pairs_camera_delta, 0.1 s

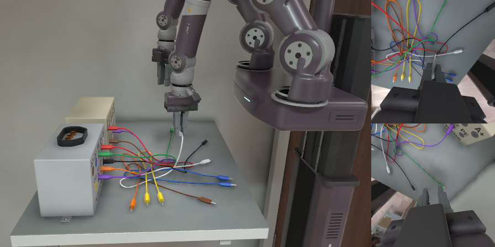R -79 -156 1260, -6 95 31, -78 -24 57, 25. L -18 23 1056, -4 93 37, 96 -7 27, 12. Base. Camera 524, 4 -94 -34

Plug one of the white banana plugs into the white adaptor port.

R: position x=+0 y=+0 z=+0 | L: position x=-20 y=-3 z=-6 rotation rx=+0.3 ry=-16.9 rz=-6.1 grip=-12 | base forward=+0 left=+0 turn_left=+0.0
